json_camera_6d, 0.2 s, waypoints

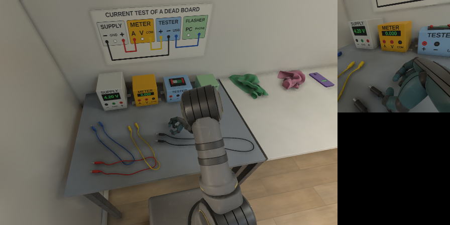R 4 83 807, -75 55 38, -22 -74 64, 9, tips 15 25 90, 15 55 92, 5 37 62. Base. Camera 700, 0 -66 -75
{"arm": {"position": [0.004, 0.083, 0.807], "rotation": [-0.629, -0.394, -0.670, -0.217, -0.739, 0.638], "gripper": 0.009, "thumb": [0.015, 0.025, 0.090], "index": [0.015, 0.055, 0.092], "middle": [0.005, 0.037, 0.062]}, "base": [0.000, 0.000, 0.000]}

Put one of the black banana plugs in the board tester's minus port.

{"arm": {"position": [-0.006, 0.087, 0.807], "rotation": [-0.626, -0.390, -0.675, -0.238, -0.729, 0.641], "gripper": 0.009, "thumb": [0.015, 0.024, 0.090], "index": [0.014, 0.055, 0.092], "middle": [0.005, 0.037, 0.062]}, "base": [0.000, 0.000, 0.000]}
